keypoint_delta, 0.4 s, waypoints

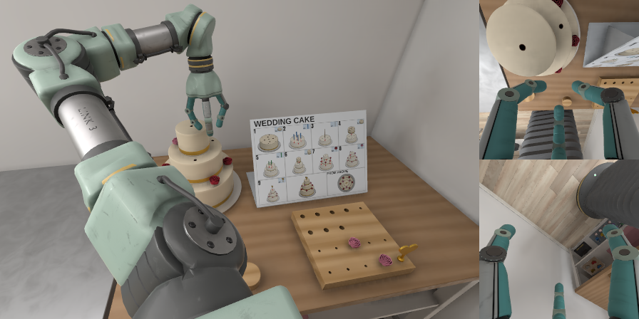R 461 252 -294, 0 100 0, -34 0 94, 142, tips 0 -82 147, 71 41 147, -71 41 147. L -85 309 563, 5 100 -6, 77 0 63, 47, tips 0 32 147, 27 -16 147, -27 -16 146. Base. Head 70 37. Camera 610, 0 60 80, 100 0 0

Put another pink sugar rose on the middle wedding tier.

R500500500 L634562432486503495493499501t500500500i500500500m500500500 B500500500 E499500
